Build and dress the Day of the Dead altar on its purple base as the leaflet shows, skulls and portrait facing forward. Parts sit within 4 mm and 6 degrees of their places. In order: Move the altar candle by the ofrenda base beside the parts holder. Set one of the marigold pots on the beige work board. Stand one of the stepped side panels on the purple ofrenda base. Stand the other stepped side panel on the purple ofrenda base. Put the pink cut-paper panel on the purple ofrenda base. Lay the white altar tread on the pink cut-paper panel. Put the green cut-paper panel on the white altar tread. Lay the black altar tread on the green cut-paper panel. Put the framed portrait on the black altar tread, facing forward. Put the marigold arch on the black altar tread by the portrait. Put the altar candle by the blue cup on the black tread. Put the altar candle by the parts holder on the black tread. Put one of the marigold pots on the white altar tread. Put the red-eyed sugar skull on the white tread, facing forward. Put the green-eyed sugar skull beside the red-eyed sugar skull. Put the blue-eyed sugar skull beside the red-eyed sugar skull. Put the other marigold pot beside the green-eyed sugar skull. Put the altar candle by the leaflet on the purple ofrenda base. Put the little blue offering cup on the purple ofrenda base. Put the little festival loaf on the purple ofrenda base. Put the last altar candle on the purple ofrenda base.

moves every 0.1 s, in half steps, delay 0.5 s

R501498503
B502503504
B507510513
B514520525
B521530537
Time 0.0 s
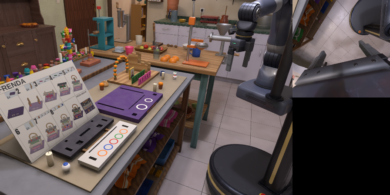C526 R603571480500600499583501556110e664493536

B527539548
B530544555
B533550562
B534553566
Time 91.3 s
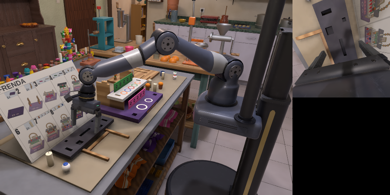C526 R439631442491598481409499541109e519543477

R502502501
hold
R502498501500500500460
R502498501500500500460
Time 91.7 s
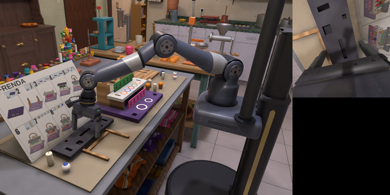C526 R439638442491598481409500541109e518547476

R502498501500500500460
R502498501499500502460
R502498501499500502490
R502498501500500500490
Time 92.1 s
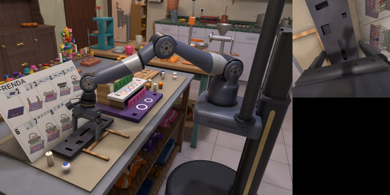C526 R439639442491598481409500541109e518547476

R502498501500500500490
hold
hold
hold
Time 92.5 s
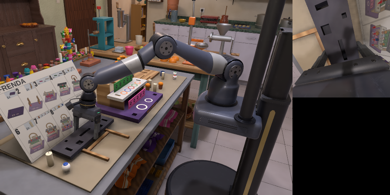C526 R439639442490598481409499541094e518547476

hold
R504472501
R505444504
R507416509
R514404520
R520400533
R528404545501500503500
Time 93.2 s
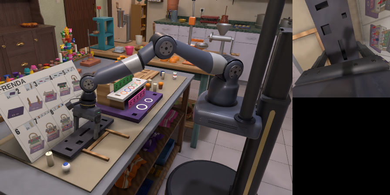C526 R439638442491598481409500541094e518546476

R534416557
R539426568
R539440578502500501500
R539452585
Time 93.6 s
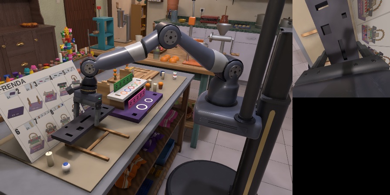C526 R441619446490598481409499541094e524533480

R537462590
R534470598501500503500
R531478601
R527484601
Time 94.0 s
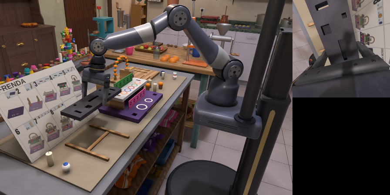C526 R449603461489598482409497541094e534516488

R522488602
R519492605501500503500
R515494604
R511496604
